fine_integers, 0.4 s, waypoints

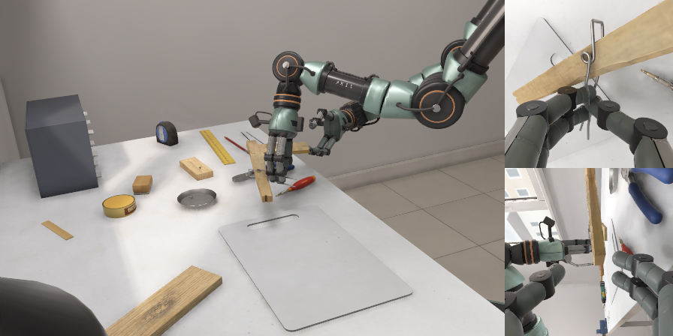R 544 81 843, 21 98 1, -1 2 -100, 46, tips 0 -33 146, 12 31 147, -12 31 147. L 545 330 839, -1 44 -90, -4 -90 -44, 0, tips 0 5 144, 12 -1 145, -12 -4 146. Camera 149 1296 1302, 39 -83 -39, -91 -41 -6
54375,8126,84308,-15498,1737,-1583,4643,0,-3257,14569,1152,3099,14663,-1152,3094,14712,54461,32999,83930,-26898,457,255,0,0,512,14436,1151,-123,14454,-1152,-391,14560

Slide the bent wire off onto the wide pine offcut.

54379,8105,84308,-15495,1738,-1583,4641,0,-3234,14576,1152,3128,14656,-1151,3190,14729,54421,32989,84241,-26929,452,229,0,0,-1114,13602,1151,1577,13354,-1152,723,14045
